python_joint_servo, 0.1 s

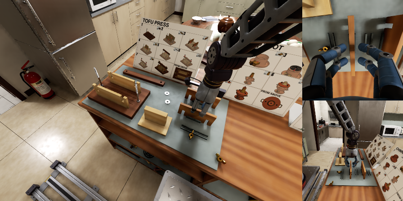R joints -27 19 128 0 33 28, 667 191 93, 0 0 -100, 100 0 0, 25, tips 18 -20 147, 18 20 147, -18 20 146, -18 -19 146. Torso joints 368. Base. Camera 294 226 534, 55 29 -78, 47 -88 0
arm.servo_j([-0.477, 0.331, 2.230, -0.002, 0.575, 0.481])
arm.gripper.move(0.025)
arm.move_thumb(0.018, -0.020, 0.147)
arm.move_index(0.018, 0.020, 0.147)
arm.move_middle(-0.018, 0.020, 0.146)
arm.move_ring(-0.018, -0.019, 0.146)
torso.move(0.368)
base.move(0.000, 0.000, 0.000)

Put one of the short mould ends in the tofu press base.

arm.servo_j([-0.477, 0.369, 2.244, -0.002, 0.523, 0.480])
arm.gripper.move(0.024)
arm.move_thumb(0.019, -0.020, 0.146)
arm.move_index(0.018, 0.019, 0.147)
arm.move_middle(-0.018, 0.019, 0.146)
